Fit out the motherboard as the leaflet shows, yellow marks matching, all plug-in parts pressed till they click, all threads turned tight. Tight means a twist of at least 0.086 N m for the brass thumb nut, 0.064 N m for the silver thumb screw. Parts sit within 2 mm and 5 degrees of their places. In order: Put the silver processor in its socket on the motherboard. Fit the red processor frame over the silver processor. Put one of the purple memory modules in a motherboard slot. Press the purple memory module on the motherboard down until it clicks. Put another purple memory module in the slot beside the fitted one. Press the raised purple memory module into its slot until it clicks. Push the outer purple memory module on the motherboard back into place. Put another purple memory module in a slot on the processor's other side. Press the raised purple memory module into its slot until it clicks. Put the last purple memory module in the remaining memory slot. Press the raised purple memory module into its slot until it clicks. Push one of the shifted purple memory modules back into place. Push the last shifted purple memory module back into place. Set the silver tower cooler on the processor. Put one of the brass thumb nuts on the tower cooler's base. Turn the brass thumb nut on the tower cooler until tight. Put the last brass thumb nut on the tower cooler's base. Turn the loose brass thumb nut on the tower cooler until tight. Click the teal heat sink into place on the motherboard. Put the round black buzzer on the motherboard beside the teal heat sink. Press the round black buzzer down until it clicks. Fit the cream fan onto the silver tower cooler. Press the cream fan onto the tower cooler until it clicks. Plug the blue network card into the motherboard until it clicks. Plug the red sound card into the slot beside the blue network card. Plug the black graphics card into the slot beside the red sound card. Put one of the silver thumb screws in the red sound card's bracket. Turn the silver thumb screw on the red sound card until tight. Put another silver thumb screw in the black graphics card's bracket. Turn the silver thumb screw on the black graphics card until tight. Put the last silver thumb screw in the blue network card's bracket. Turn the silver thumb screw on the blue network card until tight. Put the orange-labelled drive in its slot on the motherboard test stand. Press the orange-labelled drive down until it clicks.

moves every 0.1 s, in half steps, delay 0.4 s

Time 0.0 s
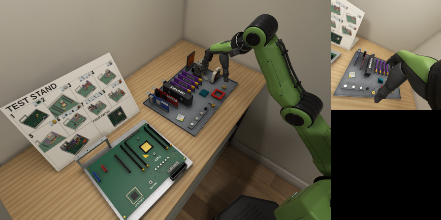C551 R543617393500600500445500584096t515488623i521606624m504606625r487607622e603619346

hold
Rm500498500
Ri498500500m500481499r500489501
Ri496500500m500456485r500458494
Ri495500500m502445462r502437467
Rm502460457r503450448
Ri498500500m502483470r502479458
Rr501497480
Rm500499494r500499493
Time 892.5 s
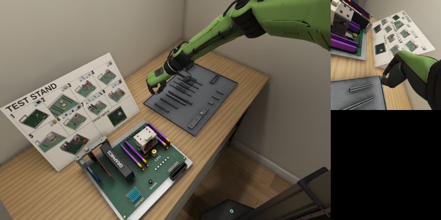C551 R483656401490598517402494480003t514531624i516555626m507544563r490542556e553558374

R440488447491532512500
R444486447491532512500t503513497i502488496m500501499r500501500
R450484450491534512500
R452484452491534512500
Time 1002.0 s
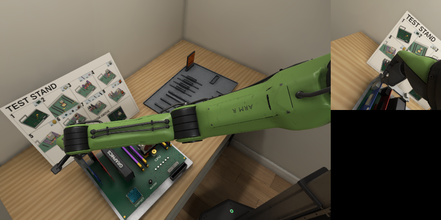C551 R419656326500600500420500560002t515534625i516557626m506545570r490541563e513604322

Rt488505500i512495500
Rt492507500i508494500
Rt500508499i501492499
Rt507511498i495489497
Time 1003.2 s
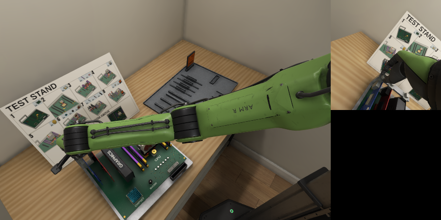C551 R419656325500600500420500560000t507537625i523554626m506545570r490541563e513604322

Rt510514495
hold
Rt505500499i498502500
Rt505497500i498505500
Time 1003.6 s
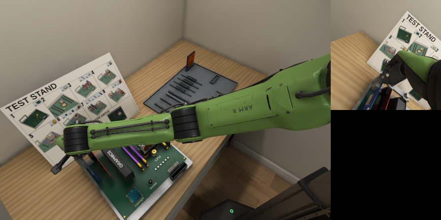C551 R419656325499600500420500560001t510535625i518557626m506545570r490541563e513604322

Rt504497500i499505500
Rt497498500i502504500
Rt491500500i508501500
Rt487504500i511496500
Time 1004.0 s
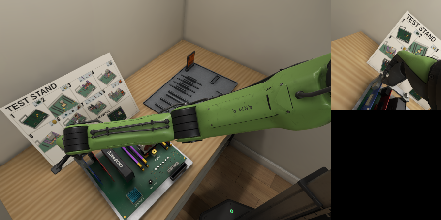C551 R419656325499600500420500560004t515533625i516559626m506545570r490541563e513604322

Rt489506500i510494500
Rt496508499i503493499
Rt505510499i497491498
Rt510512498i494488496
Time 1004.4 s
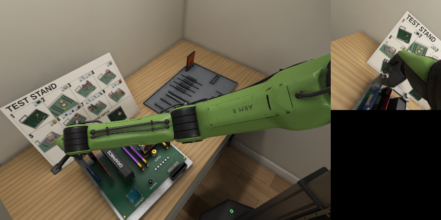C551 R419656325500600500420500560008t511531625i521562626m506545570r490541563e513604322

Rt512508499i495492498
hold
Rt511508498
Ri497493496
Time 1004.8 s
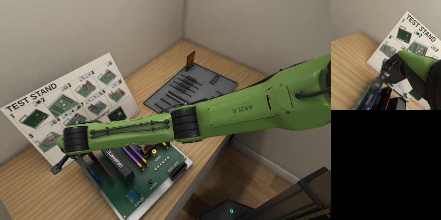C551 R419656325500600500420500560000t504538625i526554625m506545570r490541563e513604322

Rt512510497i497492496
Rt512511496i497492496
Rt512512496i497491496
hold
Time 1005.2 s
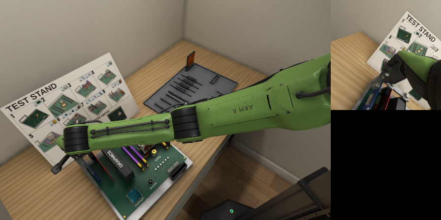C551 R419656325499600500420500560000t507537625i523554626m506545570r490541563e513604322

Rt512513496
Rt510512497
Rt510507498i499496498
Rt510498500i498504500
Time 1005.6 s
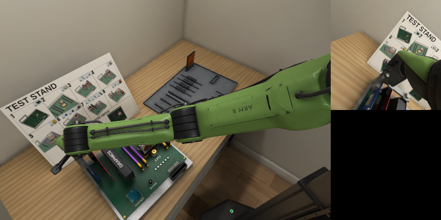C551 R418656325499600500420500560000t507536624i519555625m506545570r490541563e513604322

Rt510495501i497508501
Ri498506501
Rt501498500
Ri501501500
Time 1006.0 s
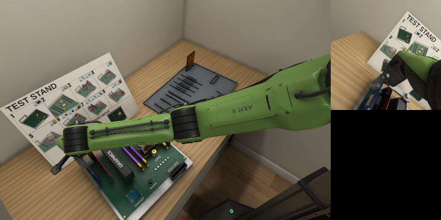C551 R418656325499600500420500560001t508535624i517556625m506545570r490541563e513604322

Rt498500500
Rt500501500i499500500
Rt499500500i499501500m500499503r500499502
Rm500499504r500499503
Rm500499504
R502500500500502498500t500498500i500502500m500500502
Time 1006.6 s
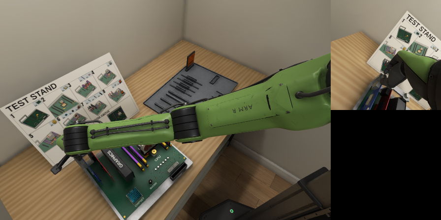C551 R419656325500600500420500560008t515530625i516563626m506545570r490541563e513604322

Rm500500501
hold
hold
Rt500504500i500497500
Rt500507500i500494500
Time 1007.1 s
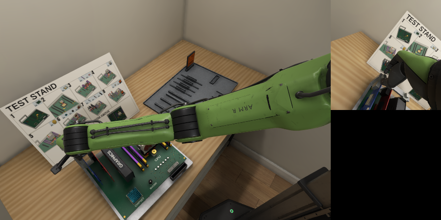C551 R419656326500600500420500560009t515530625i515564626m506544574r490540566e512604322

hold
Rt500506500i501494500
Rt500501500i501494500
Rt501505498i501495498
Rt501510496i501491496m500500497r500500498
